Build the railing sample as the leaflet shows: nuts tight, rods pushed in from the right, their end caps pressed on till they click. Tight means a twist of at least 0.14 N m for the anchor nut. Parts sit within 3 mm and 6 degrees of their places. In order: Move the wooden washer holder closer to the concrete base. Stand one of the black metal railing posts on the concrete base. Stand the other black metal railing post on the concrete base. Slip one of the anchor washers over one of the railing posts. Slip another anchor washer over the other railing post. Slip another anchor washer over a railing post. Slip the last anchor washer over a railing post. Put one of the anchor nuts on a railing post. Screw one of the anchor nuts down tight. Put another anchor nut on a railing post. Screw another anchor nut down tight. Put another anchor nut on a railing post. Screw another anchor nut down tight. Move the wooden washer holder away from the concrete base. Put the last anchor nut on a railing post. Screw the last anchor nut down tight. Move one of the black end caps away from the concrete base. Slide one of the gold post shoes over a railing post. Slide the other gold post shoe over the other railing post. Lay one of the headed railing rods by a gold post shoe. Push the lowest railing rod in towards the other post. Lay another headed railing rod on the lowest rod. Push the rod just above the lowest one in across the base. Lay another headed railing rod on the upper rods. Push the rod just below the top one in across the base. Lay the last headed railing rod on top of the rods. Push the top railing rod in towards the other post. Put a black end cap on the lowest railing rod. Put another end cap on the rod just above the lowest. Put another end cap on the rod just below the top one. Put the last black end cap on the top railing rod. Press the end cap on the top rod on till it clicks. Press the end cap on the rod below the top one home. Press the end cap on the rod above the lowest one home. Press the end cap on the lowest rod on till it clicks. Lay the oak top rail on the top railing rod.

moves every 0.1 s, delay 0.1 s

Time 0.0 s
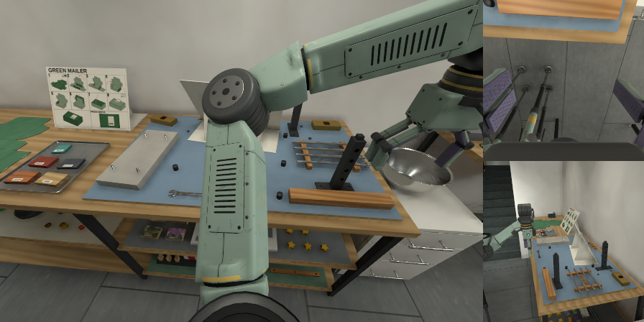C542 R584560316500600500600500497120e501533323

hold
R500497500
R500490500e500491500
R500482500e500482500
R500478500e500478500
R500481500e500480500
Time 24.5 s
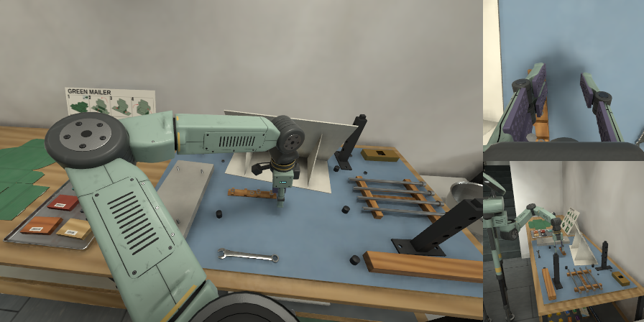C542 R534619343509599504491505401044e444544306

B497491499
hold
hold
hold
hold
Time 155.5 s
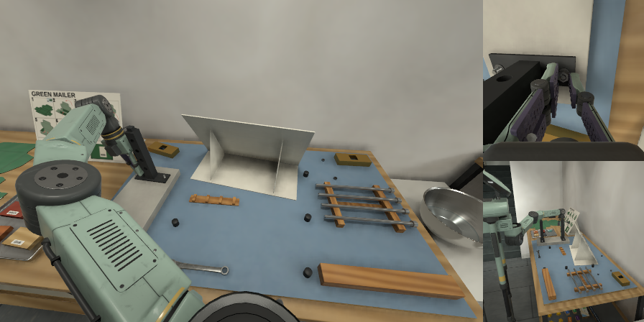C542 R405620376518598497406518529013e431559295

R500501499506531499500
R499501500501507500504
R498501500496480501500
R498501501492459501500
R499500501491451501500
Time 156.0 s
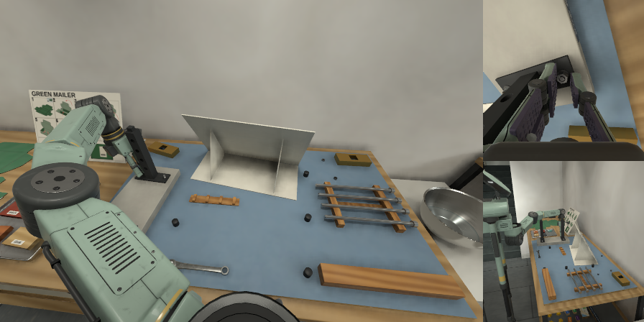C542 R404620376518598497412517544017e430560295

R499500501491450502500
R498500500491450502500
R498500500492450502500
R498501500491449502500
R499500499491450501500
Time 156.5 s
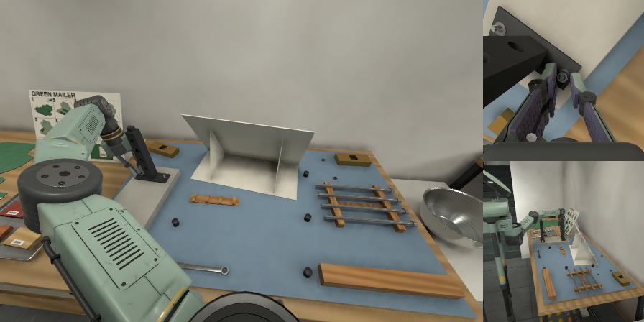C542 R403620376518598497414514451017e431558296

R500500499491449501500e502492500
R499500498491449502500
R500500498490449502500
R500500498491450501500
R500500498491449501500e499498498
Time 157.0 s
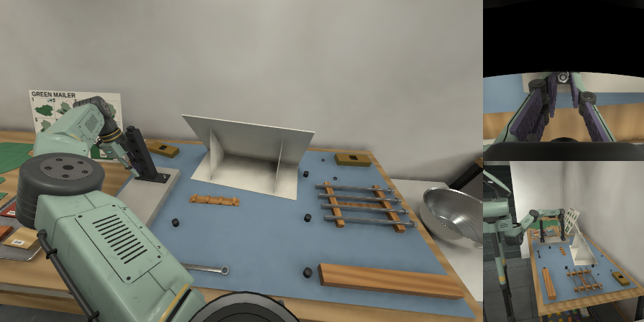C542 R403620375518598497493498400017e432555296

R500500498491450502500
R501500499490448502500
R501499499491452501500e498502498
R501499499495471501500
R500500499498491500500
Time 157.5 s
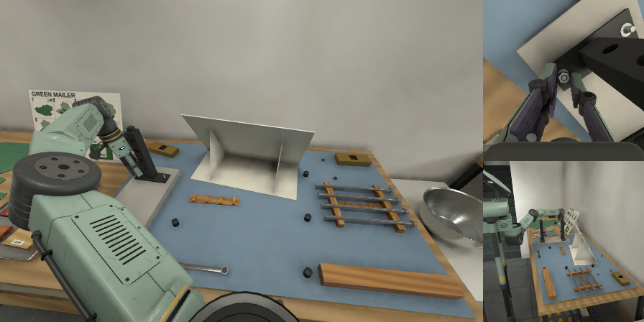C542 R403620374518598497573485434017e432554295

hold
R500501500500500500495
hold
hold
R500500500500500500496
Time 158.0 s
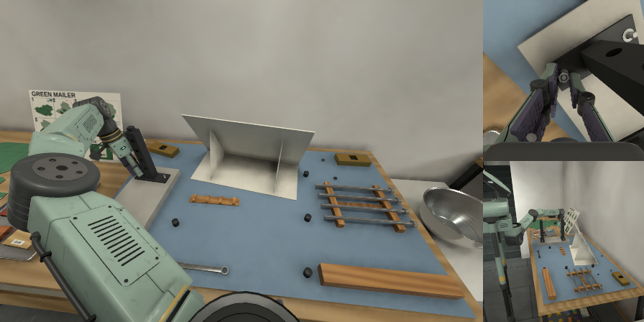C542 R404620374518598497576484437015e431554294

hold
hold
R499499500501504500500
R499500501504522499500
R499500501507541498500
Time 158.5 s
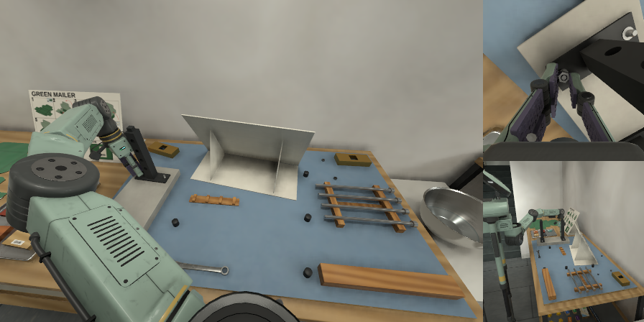C542 R403620374518598497571485431014e431554294

R499500502509549498500
R499500502509550499500
R500500502510550499496
R500500502510551498509
R501500502509551498500
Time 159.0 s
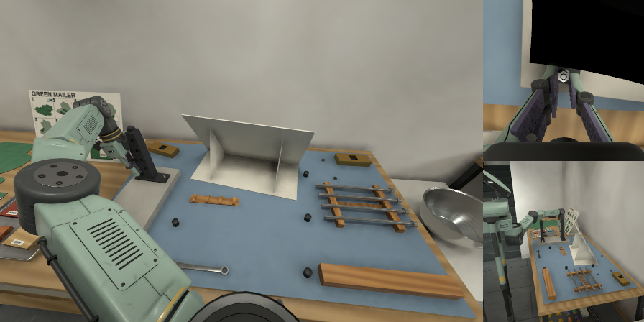C542 R403620375518598497487499401013e431557295

R501500501509551498500
R501500501510552498500
R501500501510551498500
R501500500509550498500
R502500500509551499500
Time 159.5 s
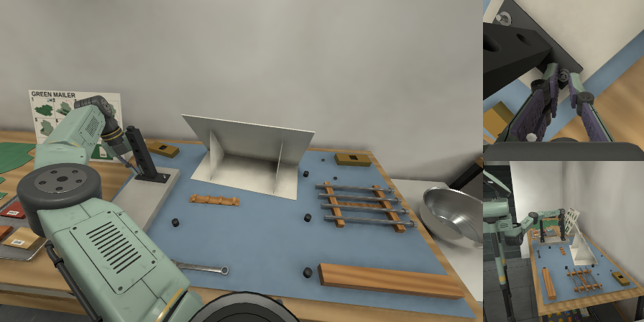C542 R404620376518598497411515456013e430560295

R501501500509550499500
R501501499509550498500
R501501499509550498500
R501501499509548498500
R500501499505530499500
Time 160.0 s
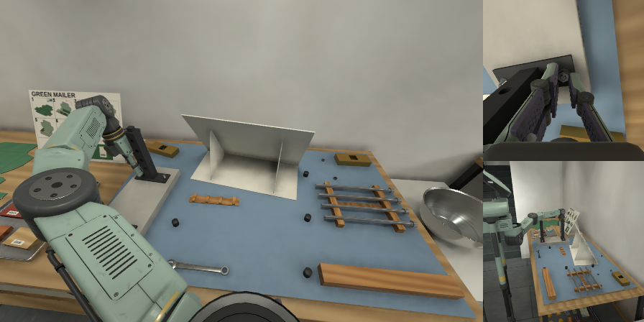C542 R405620376518598497414517549013e429562295

R499501500501507500510
R498501500496480501504
R498501501493459501500
R500500501491451501500
R499500501490448502500
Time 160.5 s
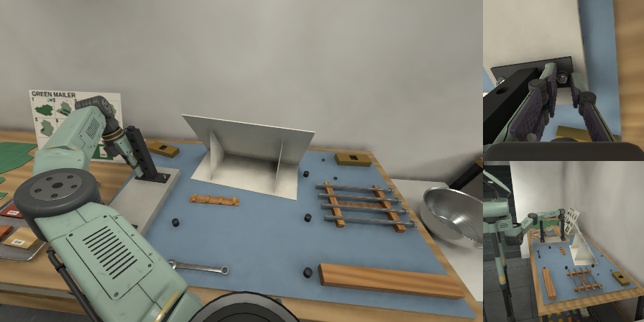C542 R404620376518598497405518527017e429563295

R498500500491449502500e502492502
R498500499491449502500
R498500499491450502500
R499500499491449501500
R499500499491449501500
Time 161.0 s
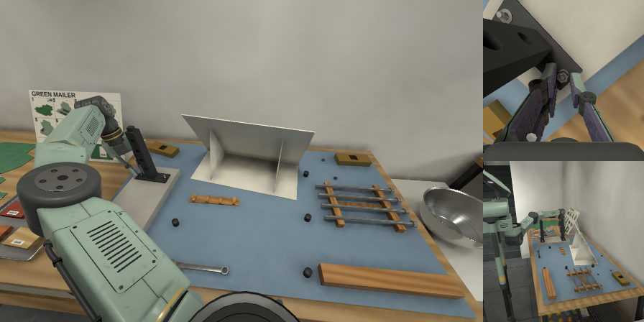C542 R403620376518598497425512435017e431560295

R498500498491450502500
R499500498491449502500
R500500498491450501500
R501499498490449501500
R501500498490450501500
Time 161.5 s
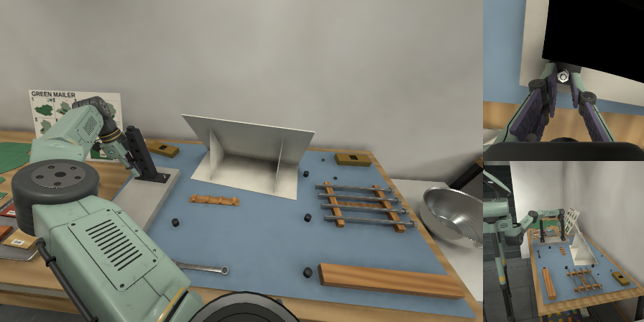C542 R403620375518598497511495401017e431557295

R501500499491449502500
R501500499491452502500
R500499499495471501500
R500500500499490500500
hold
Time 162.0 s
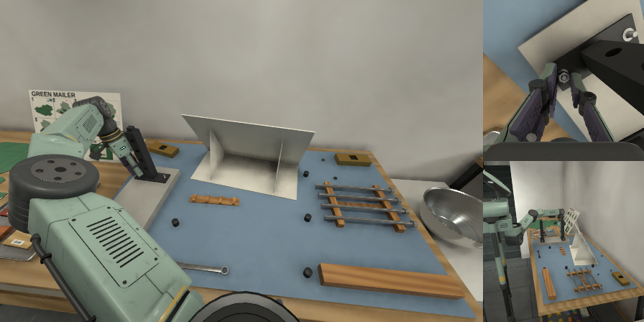C542 R403620374518598497576485436017e431555294

hold
R500500500500501500495
hold
hold
hold
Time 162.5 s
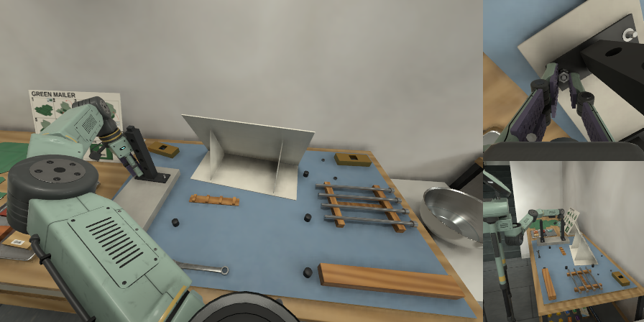C542 R403620374518598497575485436013e431555294

R500500500500503500500
R499500501504521499500
R499501501507540499500
R499501502509549499500
R499501502509551498500
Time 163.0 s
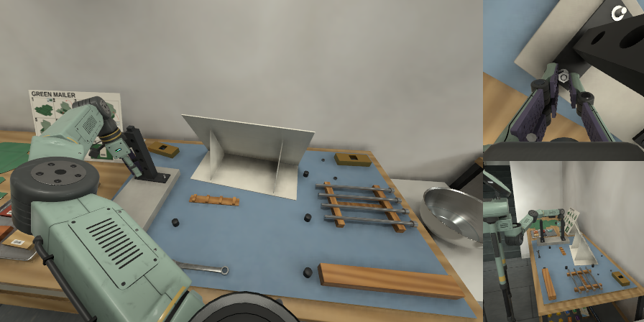C542 R403620374518598497544489411013e431556294

R499500502510551498500
R500500502510551499500
R500500502510551499500
R501500502509551498500
R501500501509551498500
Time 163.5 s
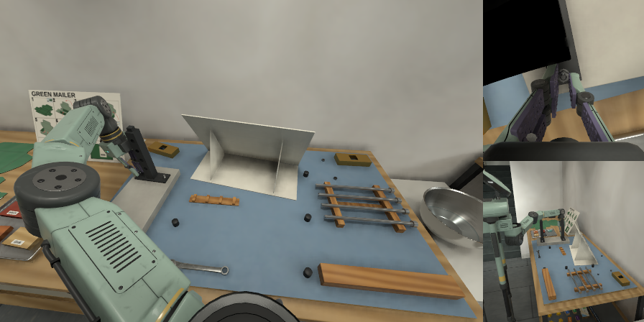C542 R403620375518598497450507414013e430559295

R501500501509550498500
R501500500509550499500
R501500500510551499500
R501500500510550498500
R501500500509551498500e500501499
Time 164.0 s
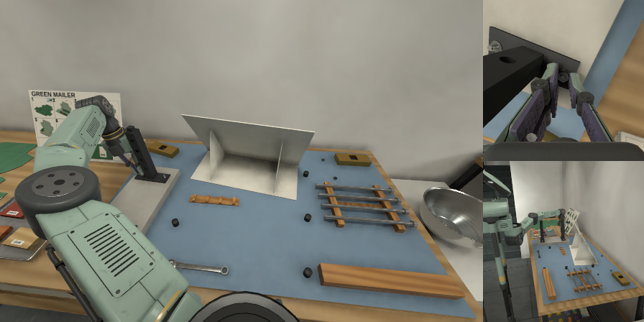C542 R404620376518598497402517493013e430562295

R501501499509551498500
R501501499508546499500
R500501499505529499500
R499501500501507500504
R499501500496480501500
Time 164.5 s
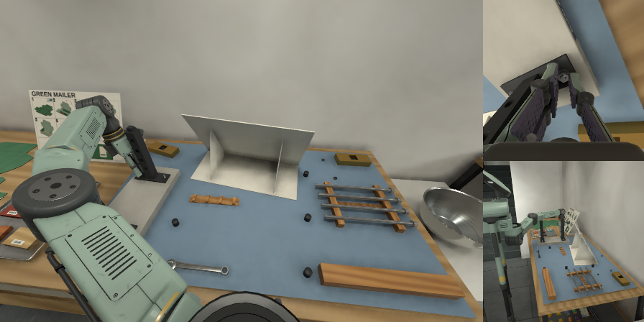C542 R405620376518598497424516563013e429563294

R498501501493459501500
R498501501491451501500
R497501500490449502500
R498500500491450502500
R498500500491449502500
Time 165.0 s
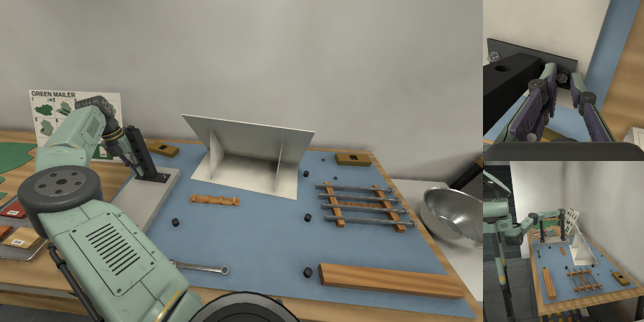C542 R404620376518598497402518487017e430562295

R498500499491450502500
R499501499491450502500
R499500499491448501500
R499500498491449501500
R500500498491449502500e501490500
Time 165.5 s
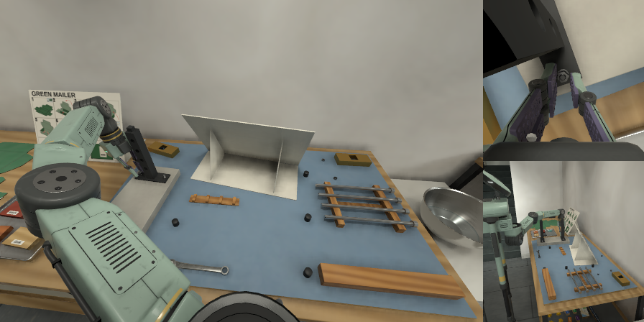C542 R403620375518598497456506411017e430560295

R500500498490450502500
R500499499491450501500
R500500499491448501500
R501500498490449502500
R502499498491452501500
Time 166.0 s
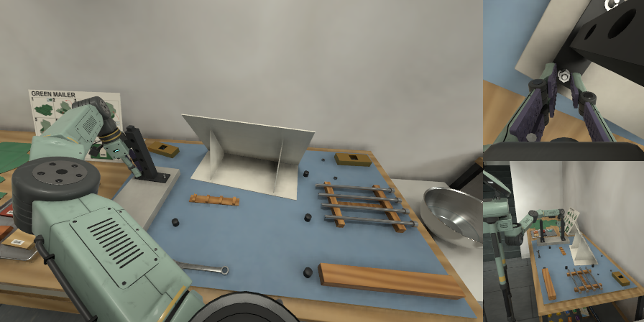C542 R403620374518598497549489413017e431556295

R501499499495471501500
hold
hold
R500500500500500500495
hold
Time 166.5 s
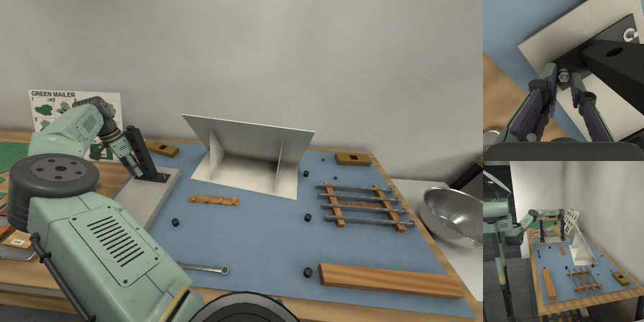C542 R403620374518598497576485436017e431554294

hold
R500500500500500500496
hold
hold
R500500500501504500500
